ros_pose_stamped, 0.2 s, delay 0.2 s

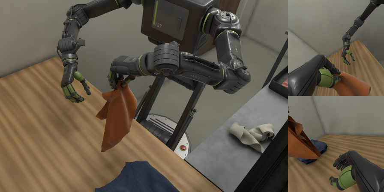R 514 -106 165, -9 75 -65, 99 12 0, 30, tips 15 24 125, 21 69 125, 4 69 125, -12 70 121, -28 72 109. L 544 89 364, 1 -21 -98, -7 97 -21, 0, tips 15 -39 125, 22 -50 126, 7 -50 126, -13 -47 122, -28 -49 109. Base. Camera 1126 504 964, -65 -36 -67, -57 81 11
right_pose: {position: {x: 0.5138, y: -0.1059, z: 0.1648}, orientation: {x: -0.604, y: -0.679, z: -0.278, w: 0.313}}
right_gripper: {position: 0.0299}
right_thumb: {thumb_x: 0.0150, thumb_y: 0.0240, thumb_z: 0.1245}
right_index: {index_x: 0.0209, index_y: 0.0690, index_z: 0.1250}
right_middle: {middle_x: 0.0042, middle_y: 0.0688, middle_z: 0.1248}
right_ring: {ring_x: -0.0123, ring_y: 0.0702, ring_z: 0.1213}
right_little: {little_x: -0.0278, little_y: 0.0719, little_z: 0.1090}
left_pose: {position: {x: 0.5442, y: 0.0887, z: 0.3636}, orientation: {x: -0.033, y: 0.994, z: -0.107, w: 0.003}}
left_gripper: {position: 0.0000}
left_thumb: {thumb_x: 0.0152, thumb_y: -0.0393, thumb_z: 0.1248}
left_index: {index_x: 0.0218, index_y: -0.0503, index_z: 0.1257}
left_middle: {middle_x: 0.0065, middle_y: -0.0503, middle_z: 0.1264}
left_ring: {ring_x: -0.0128, ring_y: -0.0473, ring_z: 0.1218}
left_little: {little_x: -0.0280, little_y: -0.0487, little_z: 0.1093}
base: {forward: 0.0000, left: 0.0000, turn_left: 0.000}

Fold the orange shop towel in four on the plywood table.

right_pose: {position: {x: 0.5058, y: -0.1062, z: 0.1699}, orientation: {x: -0.611, y: -0.672, z: -0.281, w: 0.311}}
right_gripper: {position: 0.0298}
right_thumb: {thumb_x: 0.0153, thumb_y: 0.0241, thumb_z: 0.1238}
right_index: {index_x: 0.0209, index_y: 0.0692, index_z: 0.1251}
right_middle: {middle_x: 0.0042, middle_y: 0.0681, middle_z: 0.1250}
right_ring: {ring_x: -0.0123, ring_y: 0.0701, ring_z: 0.1213}
right_little: {little_x: -0.0277, little_y: 0.0725, little_z: 0.1090}
left_pose: {position: {x: 0.5360, y: 0.0867, z: 0.3599}, orientation: {x: 0.048, y: 0.993, z: -0.111, w: -0.010}}
left_thumb: {thumb_x: 0.0197, thumb_y: -0.0755, thumb_z: 0.1060}
left_index: {index_x: 0.0185, index_y: -0.0296, index_z: 0.1161}
left_middle: {middle_x: 0.0051, middle_y: -0.0388, middle_z: 0.1200}
left_little: {little_x: -0.0279, little_y: -0.0487, little_z: 0.1093}
